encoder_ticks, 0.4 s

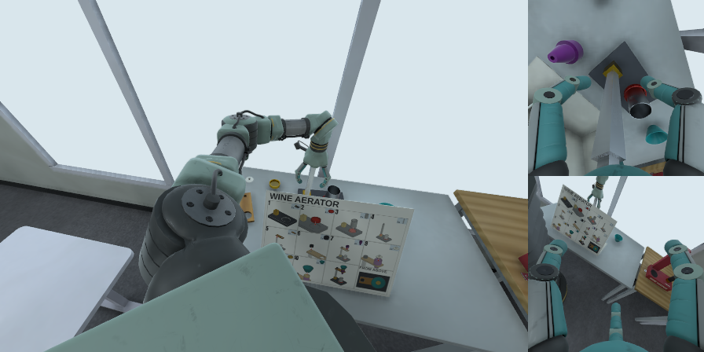R joints 10 63 32 125 -89 97 -139, 359 -298 438, 40 82 -42, 89 -46 -5, 142, tips 0 -82 147, 71 41 147, -71 41 147. L joints 60 62 -66 74 -132 99 26, 492 505 113, 1 -1 -100, 68 73 0, 80, tips 0 48 147, 42 -24 147, -42 -24 147. Torso joints 449. Base. Head 63 44. Camera 57 69 689, 32 64 -69, 89 -45 0
2165,2761,2411,3471,1038,3151,471,142,0,-82,147,71,41,147,-71,41,147,2728,2758,1296,2893,544,3178,2344,80,0,48,147,42,-24,147,-42,-24,147,449,0,0,2048,2767,2549

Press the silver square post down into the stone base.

2178,2766,2393,3471,1038,3142,479,142,0,-82,147,71,41,147,-71,41,147,2707,2743,1293,2871,546,3153,2342,81,0,48,147,42,-24,147,-42,-24,147,448,0,0,2048,2766,2549
